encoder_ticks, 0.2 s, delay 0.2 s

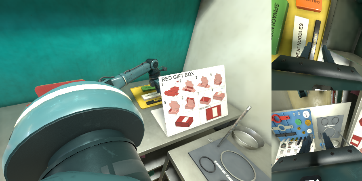R joints 118 22 -100 106 -70 84 -99, 399 -38 254, 9 0 -100, 0 100 0, 40. L joints 27 63 -11 72 75 -84 164, 484 538 73, 29 -19 -94, -12 -98 16, 38. Torso joints 394. Base. Head 63 35. Camera 69 78 518, 37 73 -58, 89 -45 0
3385,2304,914,3257,1247,3002,919,40,2360,2763,1923,2869,2902,1088,3912,38,394,0,0,2048,2765,2451

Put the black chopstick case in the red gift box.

3385,2304,914,3257,1247,3002,919,40,2331,2742,1922,2840,2888,1131,3898,38,394,0,0,2048,2764,2451
